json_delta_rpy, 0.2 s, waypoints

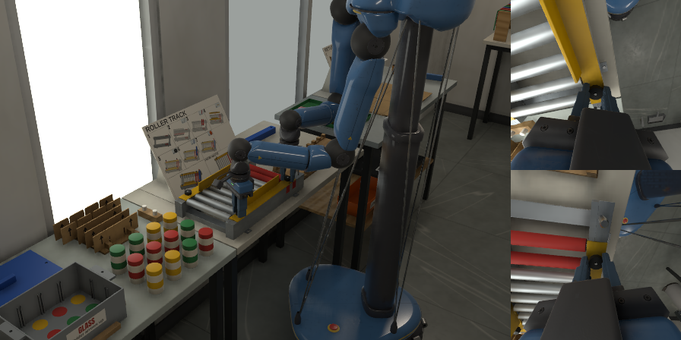R 282 13 82, 0 0 -100, -94 33 0, 25. L 458 248 81, 0 0 -100, -46 89 0, 24. Base. Camera 454 1847 1081, -3 -88 -47, -100 2 2

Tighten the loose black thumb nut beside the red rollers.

{"right": {"position": {"x": 0.0, "y": -0.9, "z": -0.2}, "rotation": {"roll": 0.0, "pitch": 0.0, "yaw": -5.0}, "grip": 0.42}, "left": {"position": {"x": 0.2, "y": 0.0, "z": 0.8}, "rotation": {"roll": 0.0, "pitch": 0.0, "yaw": -5.5}, "grip": 0.42}, "base": {"forward": 0.1, "left": 0.1, "turn_left": 0.0}}
